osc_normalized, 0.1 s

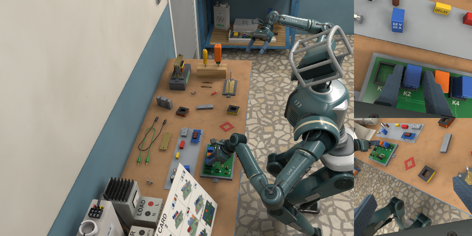R 331 -383 302, 42 67 -62, 62 -71 -34, 110. L 510 216 50, 66 0 -75, 0 -100 0, 30. Base. Camera 301 1310 1357, 22 -71 -67, -97 -20 -11

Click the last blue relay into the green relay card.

[0.000, 0.000, 0.000, 0.000, 0.000, 0.000, -1.00, 0.011, 0.002, 0.052, 0.000, 0.000, 0.000, 0.46, 0.000, 0.000, 0.000]
